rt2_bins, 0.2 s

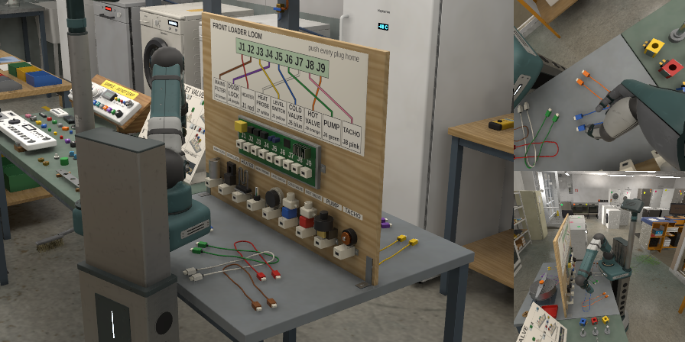R 358 228 158, -24 -84 -48, -37 54 -76, 18, tips 15 24 124, 15 70 125, 6 44 74. Base. Camera -1349 -1437 995, 74 59 -33, 62 -78 -1

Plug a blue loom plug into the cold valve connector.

0 127 125 112 130 160 158 208 128 128 128 128 128 128 128 128 128 128 128 128
